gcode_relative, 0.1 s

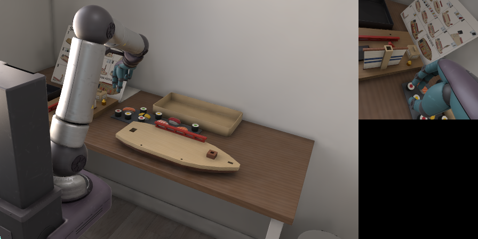R 528 170 173, -10 9 -99, 67 74 0, 22, tips 15 28 124, 24 65 125, 7 66 125, -10 40 66, -21 40 59. Base. Camera -534 -589 721, 81 37 -46, 46 -88 10

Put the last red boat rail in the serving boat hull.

G91 G1 X-2.5 Y24.1 Z0.0 A0.1 B0.1 C3.9 S22.4
